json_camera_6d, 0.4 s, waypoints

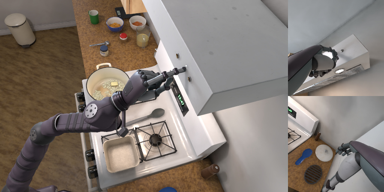R 32 479 538, -8 52 85, 95 -21 22, 114, tips 15 -24 137, 21 109 141, 4 109 141, -13 110 136, -28 111 118. L 86 -32 597, 94 -15 29, -13 64 75, 0, tips 35 -89 105, 29 -118 140, 5 -32 67, -9 -29 61, -21 -30 56. Camera 1205, 8 -52 -85
{"right": {"position": [0.032, 0.479, 0.538], "rotation": [-0.288, -0.826, 0.484, 0.954, -0.206, 0.216], "gripper": 0.114, "thumb": [0.015, -0.024, 0.137], "index": [0.021, 0.109, 0.141], "middle": [0.004, 0.109, 0.141], "ring": [-0.013, 0.110, 0.136], "little": [-0.028, 0.111, 0.118]}, "left": {"position": [0.086, -0.032, 0.597], "rotation": [0.301, 0.751, -0.587, -0.134, 0.643, 0.754], "gripper": 0.000, "thumb": [0.035, -0.089, 0.105], "index": [0.029, -0.118, 0.140], "middle": [0.005, -0.032, 0.067], "ring": [-0.009, -0.029, 0.061], "little": [-0.021, -0.030, 0.056]}}

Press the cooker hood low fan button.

{"right": {"position": [0.033, 0.479, 0.539], "rotation": [-0.288, -0.826, 0.484, 0.954, -0.206, 0.216], "gripper": 0.114, "thumb": [0.015, -0.024, 0.137], "index": [0.021, 0.109, 0.141], "middle": [0.004, 0.109, 0.141], "ring": [-0.013, 0.110, 0.136], "little": [-0.028, 0.111, 0.118]}, "left": {"position": [0.065, -0.028, 0.593], "rotation": [0.303, 0.751, -0.587, -0.138, 0.644, 0.752], "gripper": 0.000, "thumb": [0.035, -0.089, 0.106], "index": [0.030, -0.118, 0.140], "middle": [0.005, -0.032, 0.067], "ring": [-0.009, -0.029, 0.061], "little": [-0.021, -0.030, 0.056]}}
